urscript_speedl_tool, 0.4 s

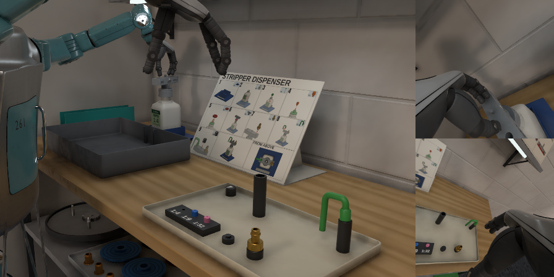R -36 47 694, 0 100 0, 100 0 10, 96, tips 15 -12 123, 21 106 124, 4 106 125. L -156 128 1595, 0 100 0, -56 0 -83, 46, tips 15 -16 125, 23 -77 125, 7 -77 126. Base. Camera 381, 0 23 97, 100 -1 0

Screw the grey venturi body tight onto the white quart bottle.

speedl(in_tool([0.000, 0.000, 0.000, 0.00, 0.00, 0.00]), a=5) # right
rq_move(0) # right
set_thumb([0.000, 0.000, 0.000]) # right
set_index([0.000, 0.000, 0.000]) # right
set_middle([0.000, 0.000, 0.000]) # right
speedl(in_tool([-0.002, 0.001, -0.002, 0.01, 0.01, -1.60]), a=5) # left
rq_move(133) # left
set_thumb([0.000, 0.000, 0.000]) # left
set_index([0.000, 0.000, 0.000]) # left
set_middle([0.000, 0.000, 0.000]) # left
set_base([0.000, 0.000, 0.000])
